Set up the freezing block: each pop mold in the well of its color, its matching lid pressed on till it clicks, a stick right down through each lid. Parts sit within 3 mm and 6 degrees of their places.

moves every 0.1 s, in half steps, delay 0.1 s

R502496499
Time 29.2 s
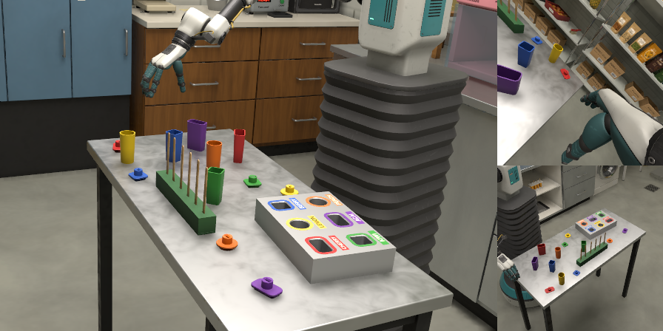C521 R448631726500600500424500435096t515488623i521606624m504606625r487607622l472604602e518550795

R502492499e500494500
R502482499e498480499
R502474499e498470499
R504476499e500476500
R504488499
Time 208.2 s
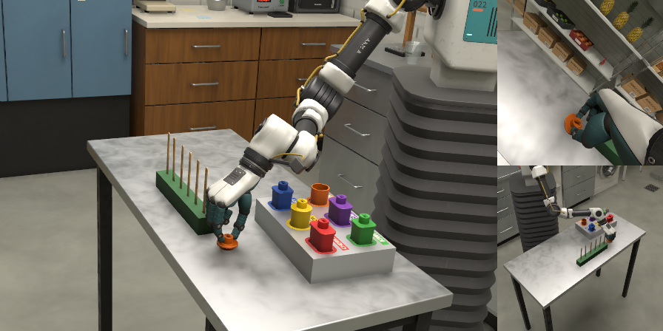C521 R500654546496600498420496440008t515529624i516560625m507543573r490540565l479539559e551606637

Rt501511497i501491497m500500497r500500497l501501497
Rt501511497i501490497m500500497r500500497l501500497
Rm500500497r500500497l500500498
Rm500500497r500500497l500500498
hold
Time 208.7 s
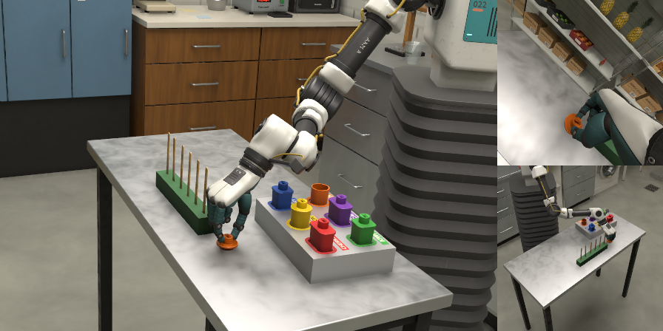C521 R500654546496600498420496440007t515530624i516560625m507544568r491540560l479540555e551606637

Rm500500497r500501497l500501498
R504488501
R502472501m500500497l500501498
R502446501r499501499
R502420501
R502406501m500501499r499501499l500501499
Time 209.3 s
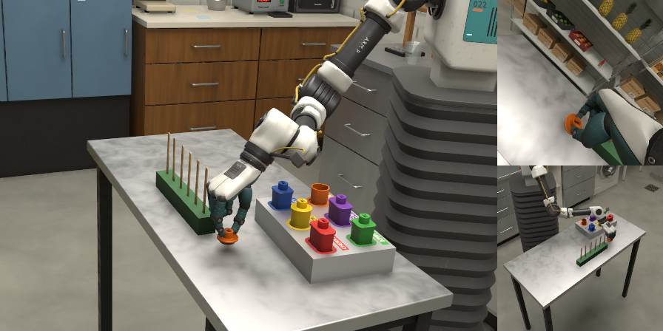C521 R500647546496600498420496440007t515530624i516560625m507544564r490541557l478541552e547603639

R502400501
R502410501
R504432501
R502458501
hold
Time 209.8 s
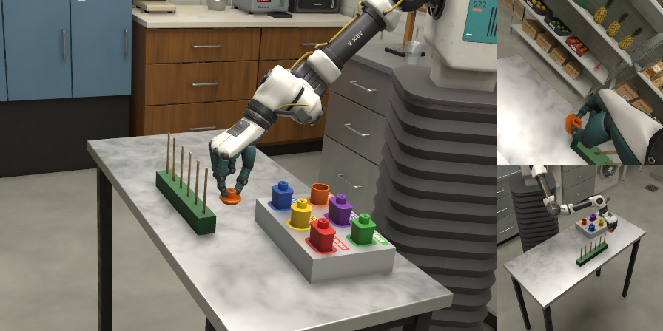C521 R500627546496600498420496440008t515530624i516560625m507545563r490542556l478542551e540597639

R502492499
hold
hold
B500501499
B496507492
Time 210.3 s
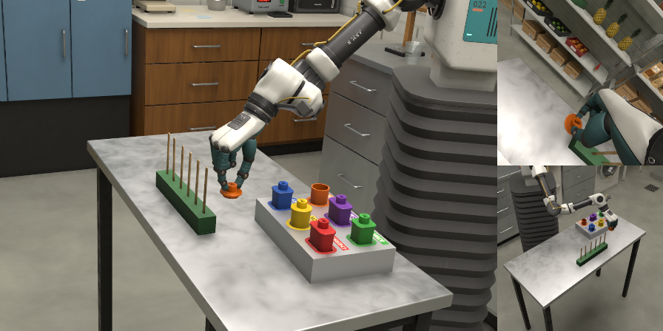C521 R500626546496600498420496440008t515530624i516560625m507545563r490542556l478542551e540597639

B489517479
B483529466
B479536458
B478538456
B480533461
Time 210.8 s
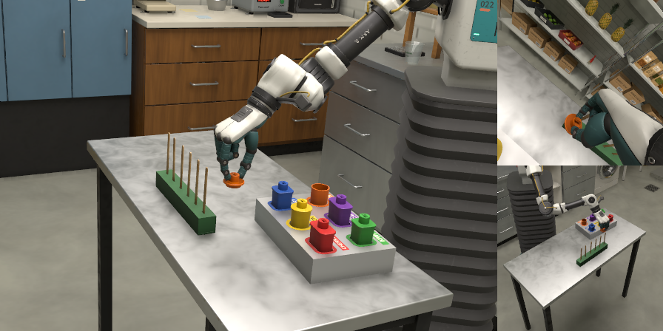C521 R504625568496600498414496449008t515530624i516560625m507545563r490542556l478542551e555597660

B485524471
B493512484
hold
R491506493
hold
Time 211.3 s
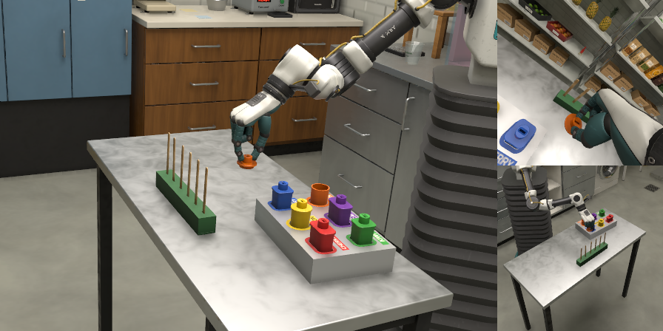C521 R507626583496600499410496456008t515530624i516560625m507545563r490542556l478542551e562597667

hold
hold
hold
hold
hold
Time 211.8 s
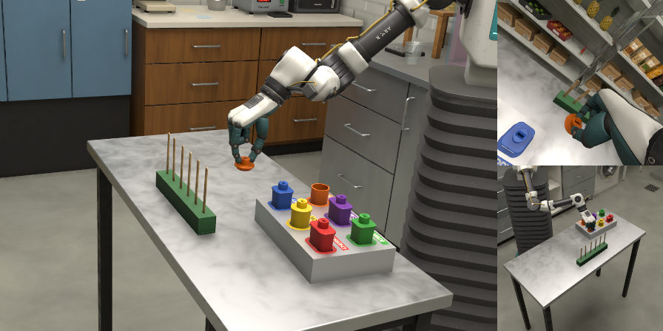C521 R507625583496600499411496455008t515530624i516560625m507545563r490542556l478542551e562597668

hold
hold
R519494499
R542490499500502500500
R568488496500504500500
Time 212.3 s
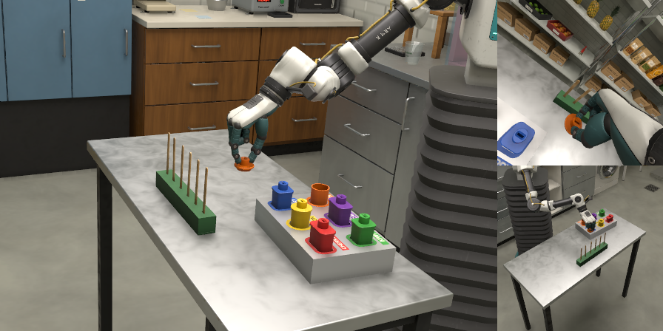C521 R507626583496600499411496456008t515530624i516560625m507545563r490542556l478542551e562597668

R587488495500504500500
R599488494501506498500
R601486495502506499500
R602484493502506499500
R602490493
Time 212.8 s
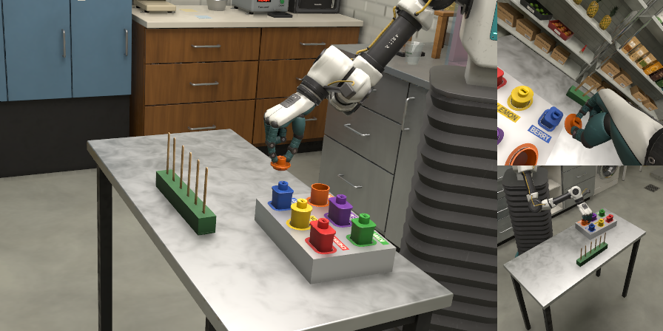C521 R531623582496600499408496460008t515530624i516560625m507545563r490542556l478542551e580610661

R589506494501504498500
R572524495501506498500
R542532499
R518530501
R502516501
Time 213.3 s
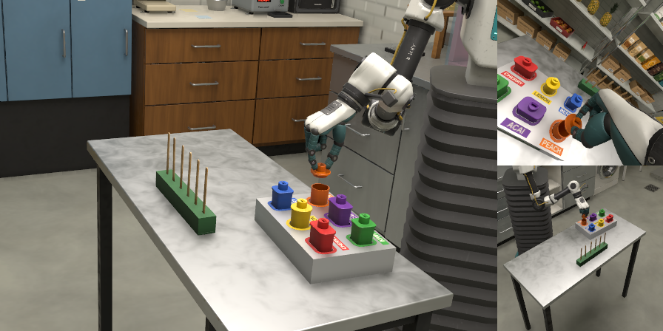C521 R548627580497600500407497463008t515530624i516560625m507545563r490542556l478542551e597617657

R500506500
R502500499
hold
Rt502511497i501491497r500501500
hold
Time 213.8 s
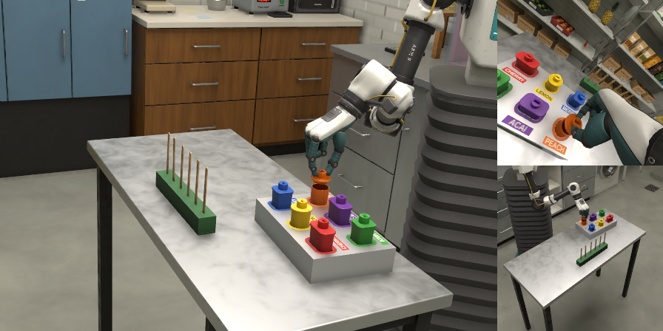C521 R548629580498600500407498463008t515530624i516560625m507545563r490542556l478542551e598617657

hold
hold
hold
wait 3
R504500501501498502500
R506502502501494502500
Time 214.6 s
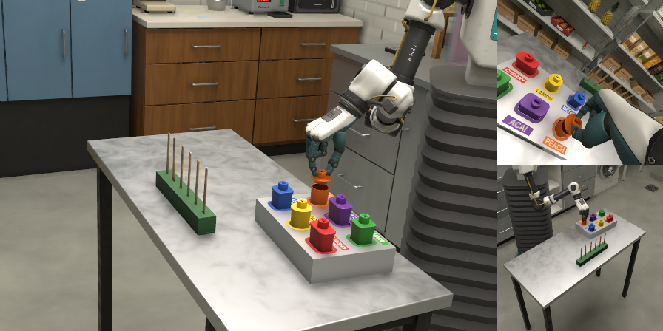C521 R548629580497600500407498463007t516530624i516561625m507545563r490543556l478542551e598617657

hold
R504498501499498502500
hold
hold
hold
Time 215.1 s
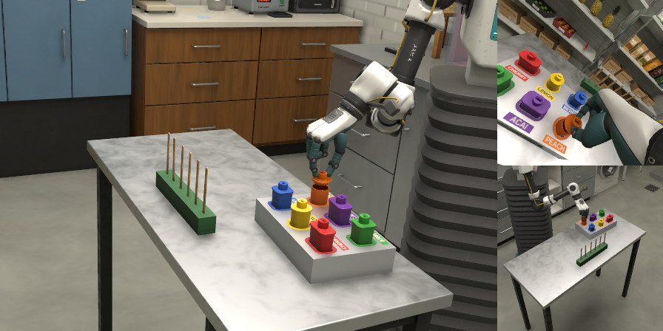C521 R549630581496600500408496461007t516530624i516561625m507545563r490543556l478542551e599617658

R502502499
R501510498
R501514498
R502514501
R504512501
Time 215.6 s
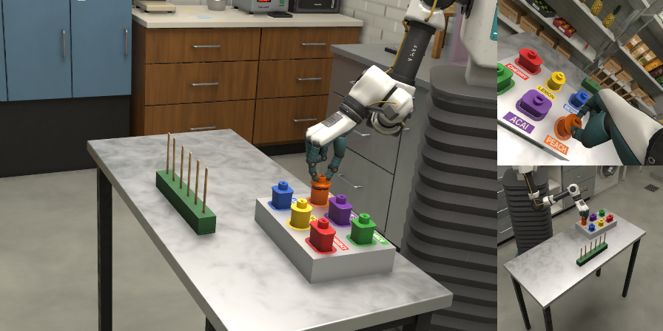C521 R549632580496600500408496461007t516530624i516561625m507545563r490543556l478542551e599618658

R502512501
hold
hold
R502510501
R502518501
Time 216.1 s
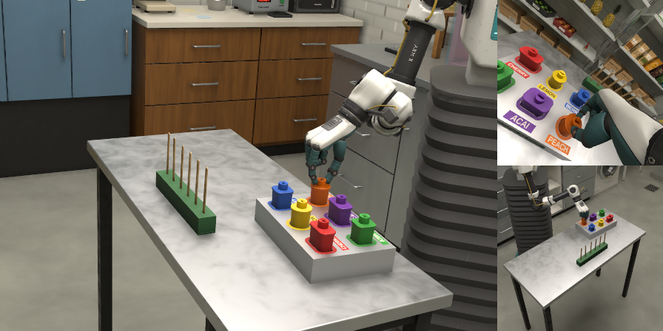C521 R549634580496600500408496461007t516530624i516561625m507545563r490543556l478542551e600618659

R502526501
R502530501
R502532501t500510498i502489497
R500528500
R500520500
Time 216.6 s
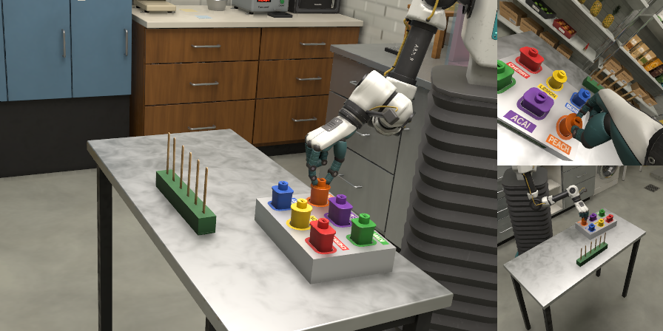C521 R549634580495600498408495461007t516531623i515561625m507545563r490543556l478542551e600618660

R500508500
R502494501
R502480501
R504472499
R504470499
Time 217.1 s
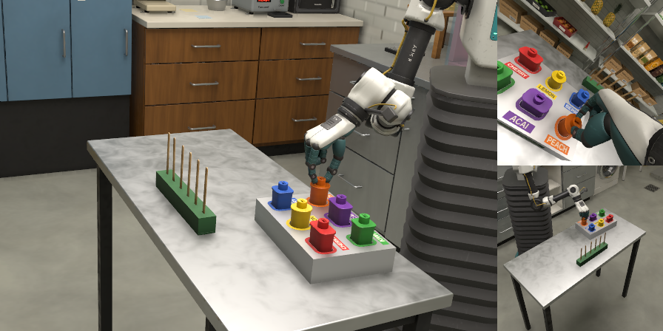C521 R548632580496600500408497461008t515530624i516560625m507545563r490543556l478542551e599618658

R504478499
hold
R502494501
hold
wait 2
R502506501500502500500
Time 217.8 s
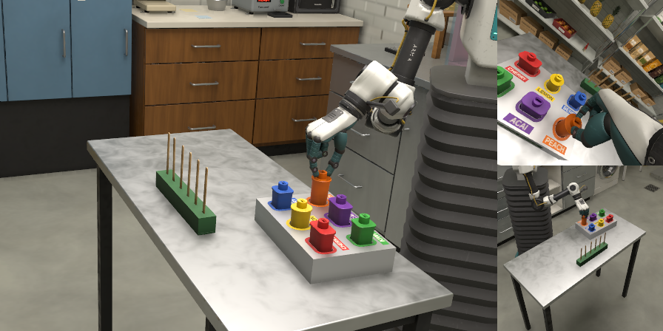C521 R549629580496600500408496461008t515530624i516560625m507545563r490543556l478542551e599617657

R502516499500504500500
R502522499501506498500
R502518499500506500500
R502510501500504500500
Rt501508498i501492498
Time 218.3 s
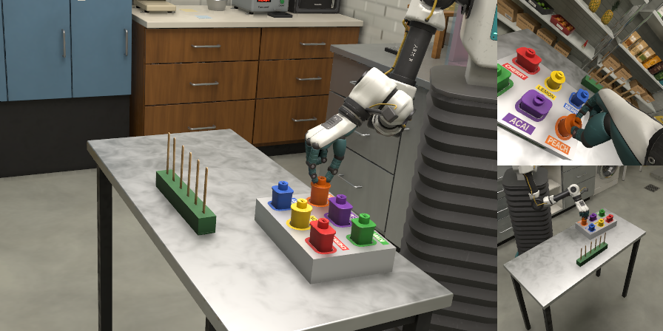C521 R549634580496600500407497465008t515530624i516560625m507545563r490543556l478542551e600618658

Rt500503499i500497499
Rt500499500i500501500
Rt500497500i500503500
Rt500495500i500504500
Rt500496500
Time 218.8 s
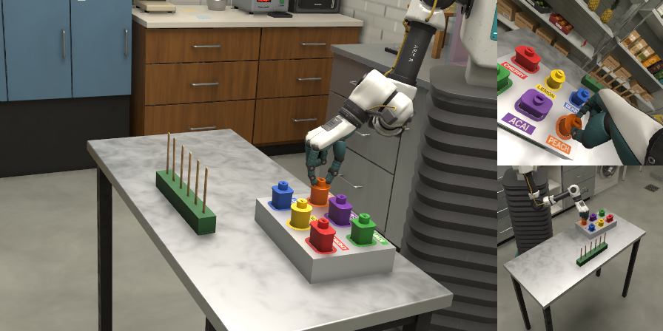C521 R549634580497600500406497465012t515527624i516564625m507545563r490543556l478542551e600618658

Rt500499500i499504500m500499504r500498502l500499501
Rm500500506r500499504l500499503
Rm499500506l500499504
R502494499m500498504r500499506l501498506
Rm500499504
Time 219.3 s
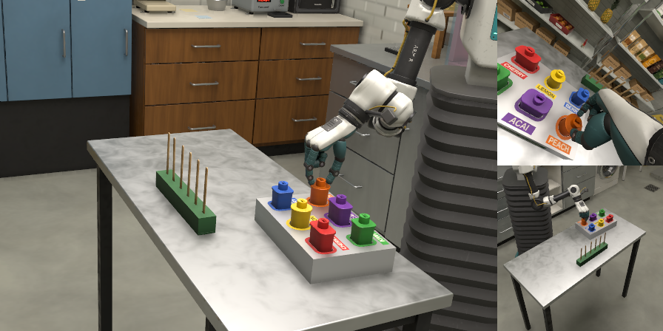C521 R549634580497600500406497465015t515526624i515568626m506543570r490541561l478540556e600618658

R502492501m500499503r500499505
Rr500500502l500500502
R502494501m500501502r500500502
hold
hold
R502478501t500502500i500497500l501500500
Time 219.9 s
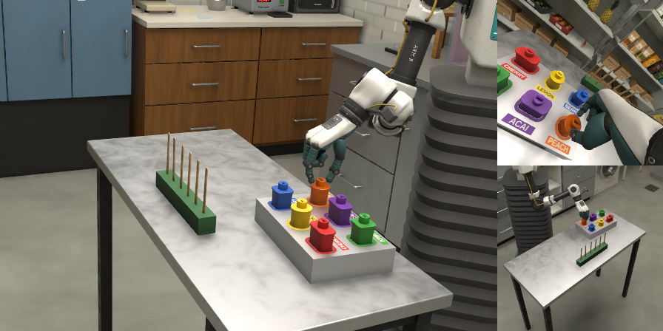C521 R549633580497600500406497465015t515526624i515568626m507543574r490540566l478539559e600618657

R496458499t501506499i501493498m500500499r500500498l501500499
R472440490t500502500i500497500m499500500r500500499l501500500
R445438483500502500500t500505499i500495499m500500499r500500499l500500499
R416446475t499500500i500501500m500500501r500500501l500500501
R402464473t500499501i500502501
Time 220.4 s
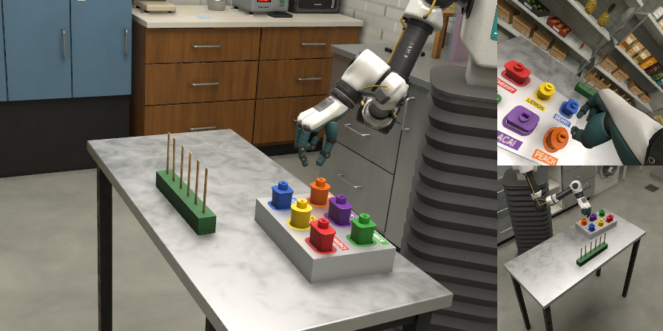C521 R538621577497600500406497466007t515531623i515562625m507543573r490540565l479539559e587612652

R396472471498500499500
R396474469498502499500
R396472469
R398474470
R398476472
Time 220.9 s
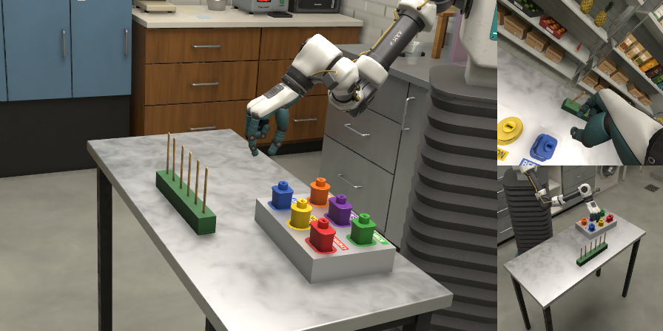C521 R511615569498600500406498466011t515529625i515565626m507543574r490540566l479539560e570599643

R398478472
R402492473498502501500
R414508474
R446520485
R479526494
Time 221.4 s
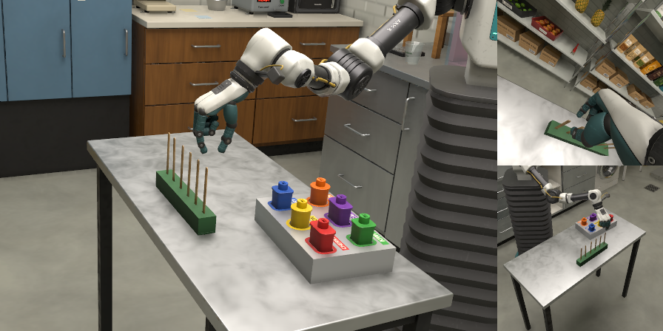C521 R487615563498600499405498468011t515529625i515565626m507543574r490540566l479539560e565585630

R498520499
R502508501
hold
hold
hold
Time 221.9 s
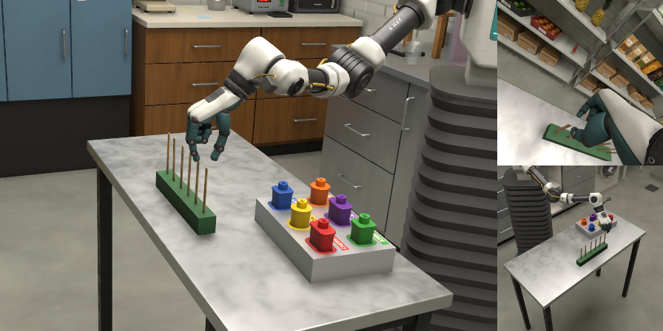C521 R486618563498600499406497467011t515529625i515565626m507543574r490540566l479539560e565585630

R506508500
R509518498
R509530498
R506532500t500502499i500497499
R506530502t500507498i500493498m500500499r500500499l500500499
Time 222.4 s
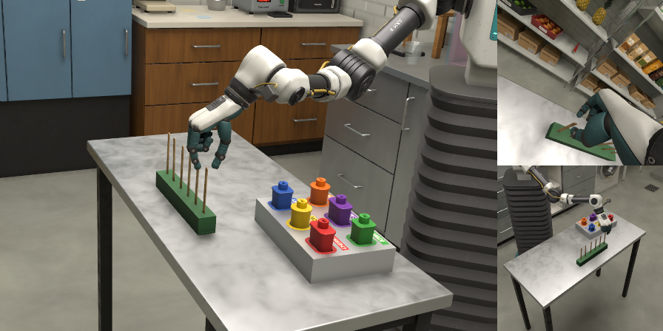C521 R487624562497600499406497467010t515529624i515565626m507543574r490540566l479539560e567587629

R503520503t500501500i500498500m499500500r501500500l501500500
R503508503t500503499i500497499r500500499l500500499
Rt501506498i501494498m500500497r500500497l500500498
R504496501t500499501i500501501m500500501r499500500l500500501
Rt500500501i500500501m500500501l500500501
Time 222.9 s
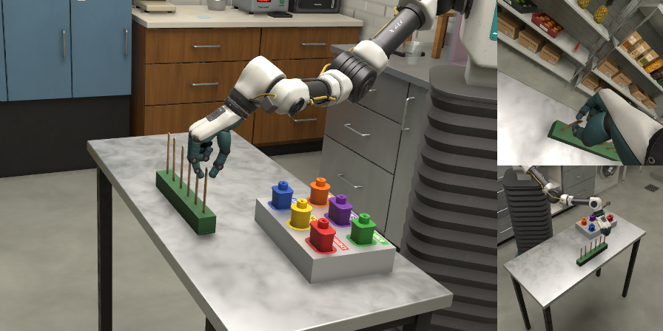C521 R487628562497600499406497467000t516535623i516558624m506543572r490540564l479539558e567588630

Ri500499501r500500502
Rt500503500i500496500
Rt499504500i500496500
Ri500496500
Rt500503500i501495500
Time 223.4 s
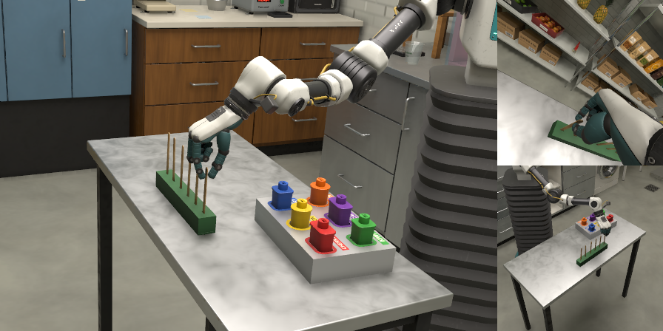C521 R487628562497600499406497467000t515537624i516555626m506543574r490540566l478539560e567588630

Rt500503501i500495500
Rt500503501
Rt501502499i501497499
Rt501506497i501493497m500500498r500500498l501500499
Rt501509496i501491496m500500497r500500497l501500497
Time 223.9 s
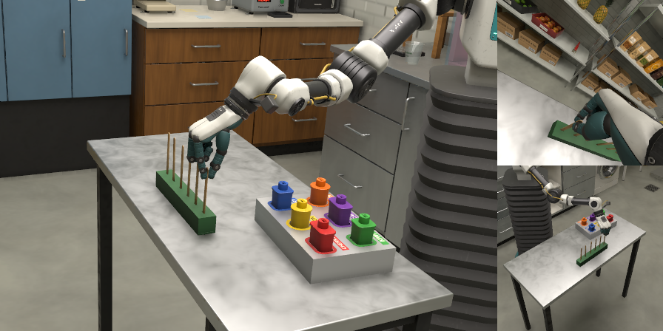C521 R488627562497600499406497467000t515538625i517552626m506543574r490540566l478539559e567588630

Ri501492497m500500497r500500497
Rt501509497m500500497r500500497l501500497
Ri501492497m500500497r500500497
Rm500500497r500500497l501501498
Rm500500497r500500497l500500498
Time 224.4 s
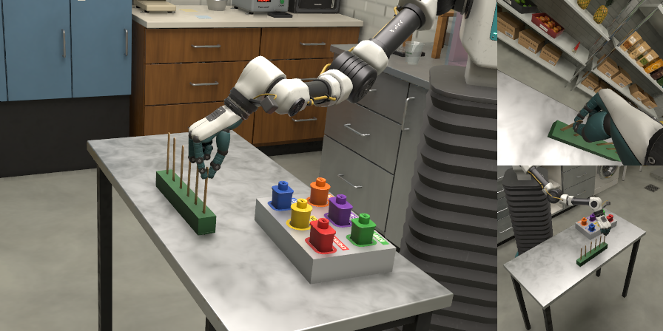C521 R487627562497600499406497467000t515539624i517551625m506543569r490540561l479539555e567588630

hold
Rm500500497r500501497l500500498
R503494503
Rm500501497
Rr499501499l500501499
R503496503
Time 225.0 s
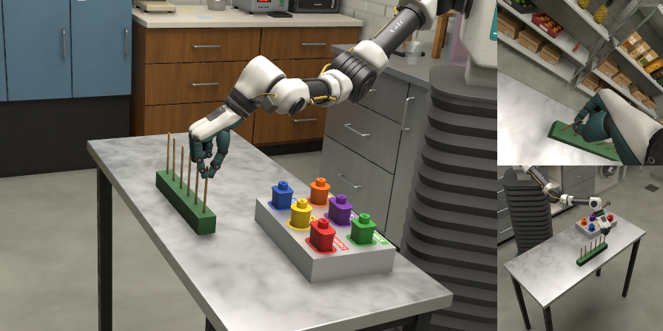C521 R488627562497600499406497467000t515539624i517551625m506544564r490541557l479540552e567588630

hold
Rr500502499l500501499
Rt501504499i501496499r500501500
Rt500501500i500499500r500499500l500499500
Rt500498500i500502500l500499501
Rt500496500i499504500
Rt500494500i499508500m500500502r500500502l501500502
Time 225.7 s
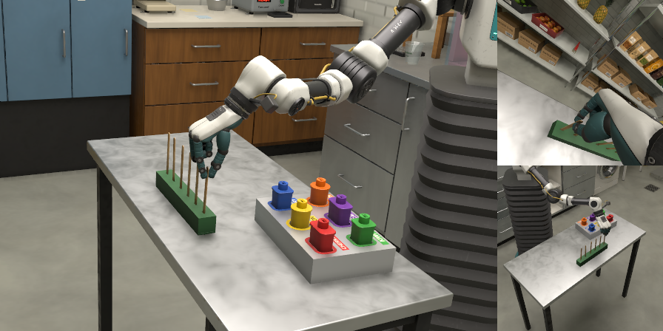C521 R488627562497600499406497467000t515537624i516553625m506545563r490541557l478540552e567588630

Rm500497504r500500504
Rt500498500m500499506r500499503l501499505
Rm500500504r500499506l500499503
Rm500500503
Rm500500502r500501503l500500502
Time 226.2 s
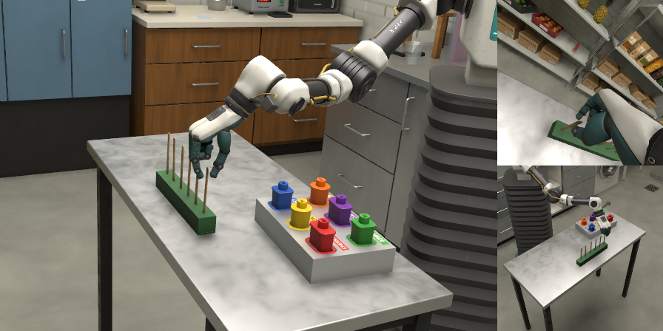C521 R488627562497600499406497467004t515532624i516561626m506543569r490540564l478539556e567588630

Rm500500502r500500502
Rm500500502r500500502
Rm500500502l501500502
R503494503t500496500i499504500m500500502
R503480503m500500502
R503460503i500504500m500501502
R502438501i500502500
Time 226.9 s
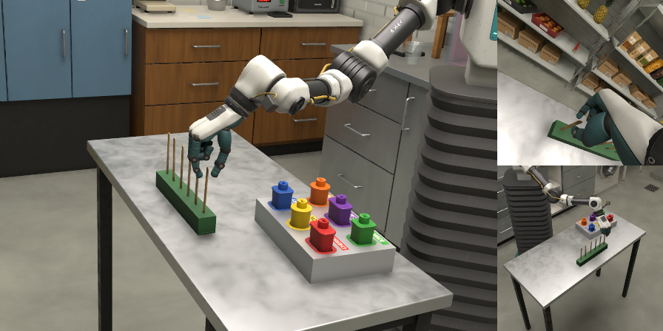C521 R488625562497600499406497467009t514529624i515564626m506543574r490540566l479539559e567587630

R501430502
R502446501
R504476501
R504506501
R504520501
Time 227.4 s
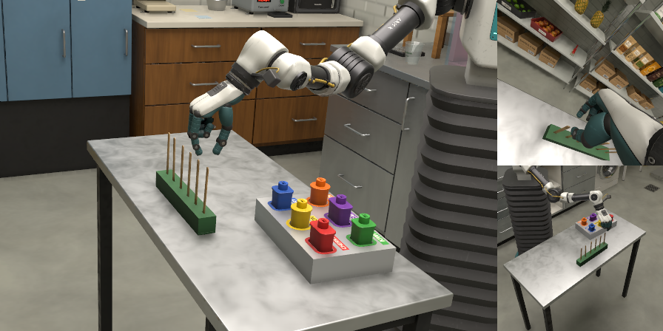C521 R488615562497600499406497467011t514529624i515565626m506544575r490540566l479539559e565585629

R504516501
R503506503
R503498503
hold
hold
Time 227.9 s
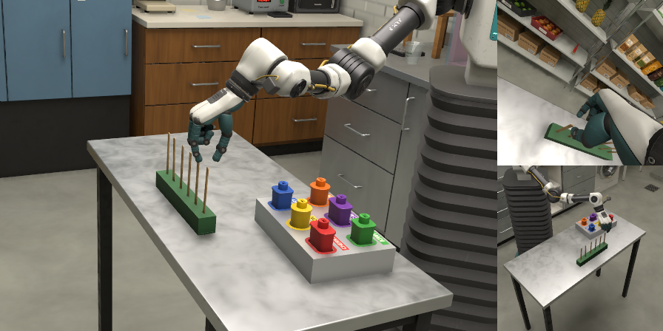C521 R488618562497600499406497467011t514529624i515565626m506544575r490540566l479539559e566586630

R505514504
R505532505t501500500i500499500
R505542505t501505499i501495499m500500499r500500499
R503534503t500503500i500498500m500499500r500500499
R503520503t500503499i500496499m500500499
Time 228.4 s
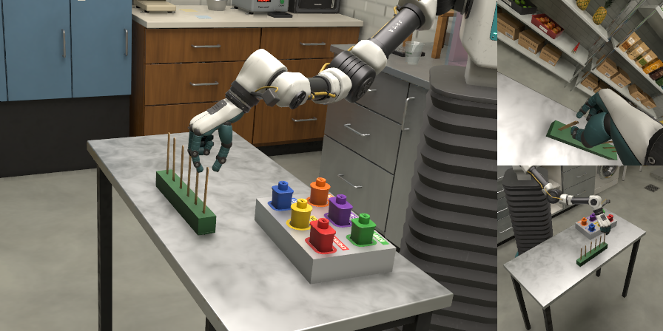C521 R488626563497600499406497467006t515532624i516562625m506544574r490540566l479539559e567588631

Rt500498500i500501500m500500501r500500501
Rt500502500i500496499m500500499r500500499
Rt500502501i500497501m500500501r500500501
R504496501
Rt500503500i500497500
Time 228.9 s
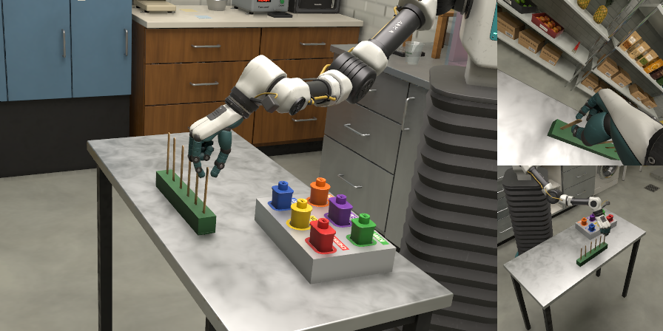C521 R488627563497600499406497467003t515533624i516559626m506543574r490540566l479539559e567588631

Rt500505500i501494500
Rr500500499
Rt500504500i501495499
Rt499504500
Rt500501499m500500499
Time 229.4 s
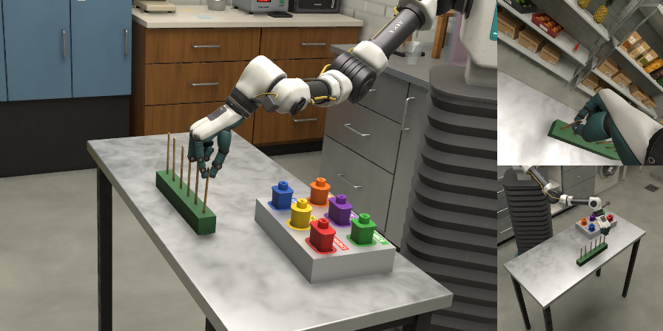C521 R488627563497600499406497467000t515538625i517553625m506544575r490540566l479539559e567588631

Rt501505498i501494498m500500498r500500499l500500499
Rt501509497i501490497m500500497r500500497l500500497
Rm500500497l501500497
Rm500500497r500500497
Rt501504499i501496499m500500499r500500499
Rt501500500i500501500m500500502r500500502l499500501
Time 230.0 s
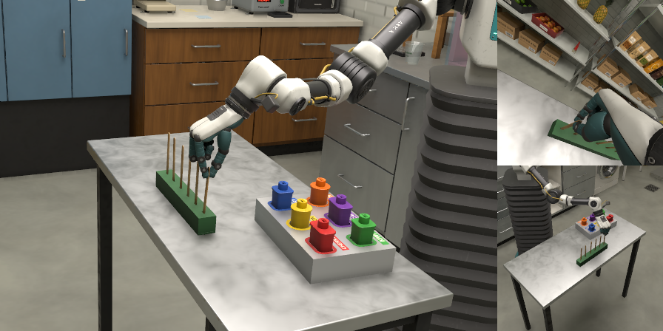C521 R488627563497600499406497467000t515539624i517551625m506544571r490540563l479539556e567588631

Rt500498500i500502500r500500502
Rt500496500i499504500
Rt500494499i499508499r500500501l500500501
Rt500496500i499507500m500500501l501500502
Rr500500501
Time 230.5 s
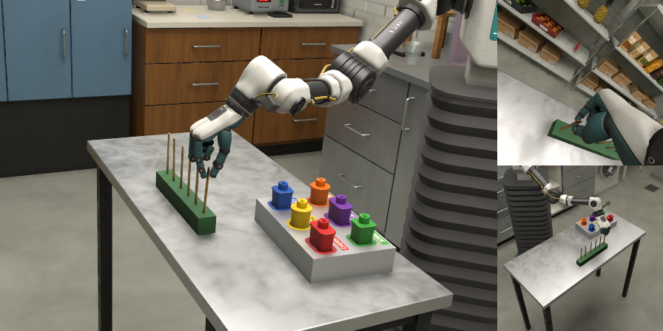C521 R488627563497600499406497467000t515535624i516556625m506544573r490540564l478539558e567588631

Rm500500501
hold
Rr500501501
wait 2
R503478503t500496500i500504500
R503458503i500505500
R502438501
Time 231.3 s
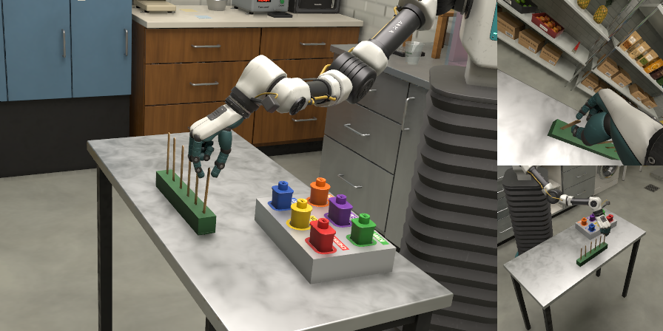C521 R488626563498600499406497467006t515532624i516561626m506544574r490540566l479539559e567588631

R502432501
R504448501
hold
R504506501
R501520502500502500500
